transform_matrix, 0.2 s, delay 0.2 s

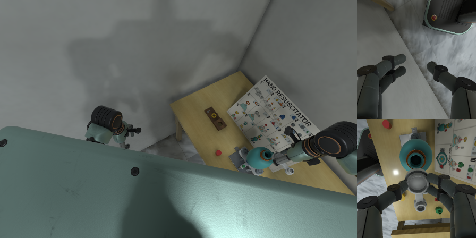R 297 -348 1006, 0 0 -100, 61 -79 -1, 30, tips 0 -22 144, 12 24 147, -12 25 147. L 272 276 918, 0 0 -100, -99 -17 0, 34, tips 0 26 145, 12 -25 147, -12 -25 146. Base. Camera 110 11 1605, 41 8 -91, 20 -98 0
right matrix: 0.794 0.607 -0.005 0.297 0.607 -0.794 0.003 -0.348 -0.002 -0.005 -1.000 1.006; gripper: 0.030; thumb: 0.000 -0.022 0.144; index: 0.012 0.024 0.147; middle: -0.012 0.025 0.147
left matrix: 0.172 -0.985 0.003 0.272 -0.985 -0.172 0.002 0.276 -0.002 -0.004 -1.000 0.918; gripper: 0.034; thumb: 0.000 0.026 0.145; index: 0.012 -0.025 0.147; middle: -0.012 -0.025 0.146
base: 0.000 0.000 0.000

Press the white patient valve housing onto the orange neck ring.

right matrix: 0.799 0.601 0.017 0.312 0.601 -0.798 -0.038 -0.336 -0.010 0.041 -0.999 0.996; gripper: 0.015; thumb: 0.000 0.002 0.134; index: 0.012 0.000 0.137; middle: -0.012 -0.001 0.136
left matrix: 0.172 -0.985 0.003 0.272 -0.985 -0.172 0.002 0.276 -0.002 -0.003 -1.000 0.918; thumb: 0.000 0.026 0.146
